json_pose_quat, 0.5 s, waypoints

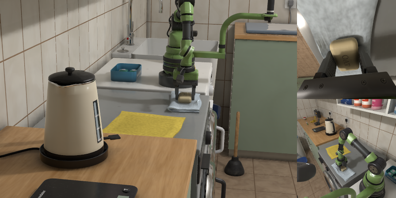R 303 60 32, 0 0 -100, 7 -100 0, 52. Camera 2162 223 578, -94 -16 -29, -17 99 1
{"arm": {"position": [0.303, 0.060, 0.032], "rotation": [0.001, -0.999, -0.033, 0.001], "gripper": 0.052}}

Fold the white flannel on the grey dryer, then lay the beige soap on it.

{"arm": {"position": [0.303, 0.060, 0.030], "rotation": [0.000, -0.999, -0.034, 0.000], "gripper": 0.066}}
